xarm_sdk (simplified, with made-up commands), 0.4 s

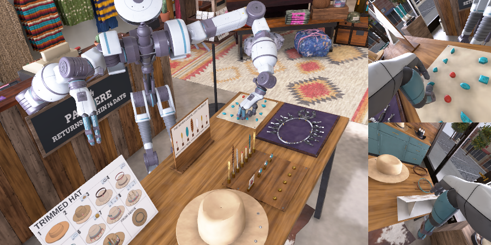R 720 -325 389, 0 0 -100, 100 0 0, 119, tips 21 -14 152, 30 130 154, 6 130 155. L 383 485 9, 0 0 -100, -23 97 0, 9, tips 24 -37 133, 26 -79 135, 8 -54 93. Base. Camera 1797 -196 1067, -81 17 -56, 27 96 -10
right.set_servo_cartesian([719.6, -324.8, 388.5, -180.0, 0.1, 90.1])
right.set_gripper_position(850)
right.move_thumb(21.3, -13.6, 151.9)
right.move_index(29.9, 129.6, 153.6)
right.move_middle(5.7, 130.3, 154.5)
left.set_servo_cartesian([383.1, 485.3, 9.3, 179.8, 0.0, -166.7])
left.set_gripper_position(63)
left.move_thumb(24.5, -37.2, 133.0)
left.move_index(26.3, -78.7, 135.0)
left.move_middle(8.4, -54.3, 93.1)
base.move(0.0, 0.0, 0.0)

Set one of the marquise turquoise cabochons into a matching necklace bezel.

right.move_thumb(21.2, -13.5, 151.9)
left.set_servo_cartesian([382.5, 485.3, 0.1, 179.8, 0.0, -166.7])
left.set_gripper_position(64)
left.move_thumb(24.3, -37.0, 132.6)
left.move_index(26.4, -78.8, 135.1)
left.move_middle(9.1, -54.3, 92.7)
base.move(0.0, -0.1, 0.0)
